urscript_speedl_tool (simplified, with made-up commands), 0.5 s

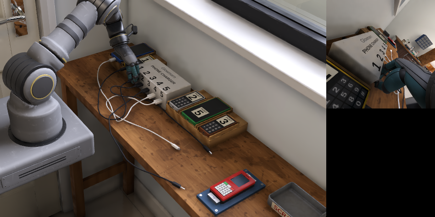R -61 854 1301, 8 99 -6, 47 -9 -88, 9, tips 8 30 103, 19 51 105, 9 53 105. Base. Camera 1689, 3 60 80, 100 -5 0

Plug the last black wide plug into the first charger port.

speedl(in_tool([-0.002, 0.000, 0.000, 0.00, 0.00, 0.00]), a=5)
rq_move(255)
set_thumb([-0.014, -0.050, 0.031])
set_index([0.005, 0.035, 0.020])
set_middle([0.006, 0.024, 0.011])
set_base([0.000, 0.000, 0.000])
